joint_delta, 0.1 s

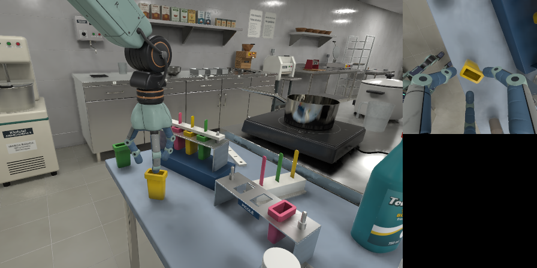R joints 6 24 99 1 48 63, 488 -50 109, 0 0 -100, 35 -94 0, 57, tips 0 -37 147, 31 18 146, -32 18 146. Torso joints 272. Base. Camera 108 -402 380, 81 46 -36, 51 -86 4

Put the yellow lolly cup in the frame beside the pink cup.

R501504503500493498501t500500500i500500500m501500500
